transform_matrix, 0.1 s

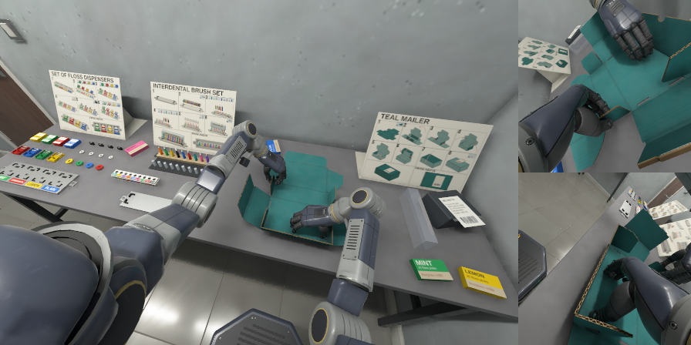R 444 -49 16, 1 1 -100, -6 100 1, 80, tips 15 -2 124, 21 93 125, 4 93 124, -12 94 122, -27 93 108. L 607 118 50, 1 0 -100, -4 100 0, 9, tips 15 -36 125, 21 -61 125, 4 -58 125, -12 -59 122, -28 -62 110. Base. Camera 106 24 661, 64 20 -74, 30 -96 0
right matrix: -0.998 -0.057 0.013 0.444 -0.057 0.998 0.009 -0.049 -0.014 0.009 -1.000 0.016; gripper: 0.080; thumb: 0.015 -0.002 0.124; index: 0.021 0.093 0.125; middle: 0.004 0.093 0.124; ring: -0.012 0.094 0.122; little: -0.027 0.093 0.108
left matrix: -0.999 -0.042 0.005 0.607 -0.042 0.999 0.001 0.118 -0.006 0.001 -1.000 0.050; gripper: 0.009; thumb: 0.015 -0.036 0.125; index: 0.021 -0.061 0.125; middle: 0.004 -0.058 0.125; ring: -0.012 -0.059 0.122; little: -0.028 -0.062 0.110
base: 0.000 0.000 0.000

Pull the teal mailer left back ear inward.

right matrix: -0.998 -0.056 0.003 0.443 -0.056 0.998 -0.004 -0.052 -0.003 -0.004 -1.000 0.002; gripper: 0.077; thumb: 0.015 0.001 0.125; index: 0.021 0.093 0.126; middle: 0.004 0.093 0.125; little: -0.028 0.095 0.107
left matrix: -0.999 -0.042 0.004 0.608 -0.042 0.999 0.001 0.117 -0.004 0.001 -1.000 0.049; gripper: 0.000; thumb: 0.015 -0.041 0.124; index: 0.021 -0.057 0.125; middle: 0.004 -0.053 0.125; ring: -0.012 -0.054 0.122; little: -0.028 -0.056 0.110
